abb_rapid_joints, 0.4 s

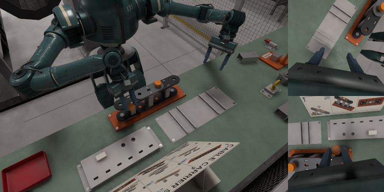R joints 83 44 -77 120 -111 90 64, 459 -134 167, 38 7 -92, 18 -98 0, 30. L joints 57 63 -38 100 -86 96 -39, 466 313 188, 13 -36 -92, -94 -34 0, 72. Torso joints 408. Base. Camera 861 -312 746, -55 33 -77, 52 85 -1
T_ROB_R: MoveAbsJ [83.0,43.8,-76.8,119.8,-110.8,89.7,63.7], vmax, fine, tool0;
T_ROB_R: g_MoveTo 30.2;
T_ROB_L: MoveAbsJ [57.2,63.5,-38.5,100.0,-85.9,95.7,-38.5], vmax, fine, tool0;
T_ROB_L: g_MoveTo 71.6;
Set_torso [408.0];
Set_base [0.0,0.0,0.0];

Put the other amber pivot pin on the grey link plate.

T_ROB_R: MoveAbsJ [84.2,33.6,-76.7,126.0,-109.5,94.2,71.6], vmax, fine, tool0;
T_ROB_R: g_MoveTo 20.5;
Set_base [-0.2,-0.1,0.0];
